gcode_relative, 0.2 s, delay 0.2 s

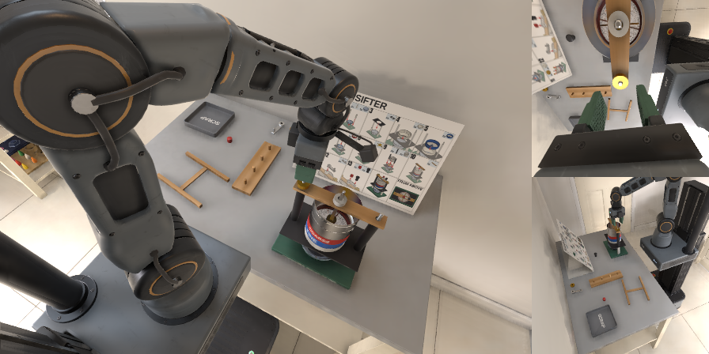R 349 -146 310, 0 -1 -100, -99 -13 0, 48. Base. Camera -36 -217 741, 57 25 -78, 45 -89 5

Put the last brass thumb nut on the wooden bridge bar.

M100 (base) 32.2 0.0 -0.1
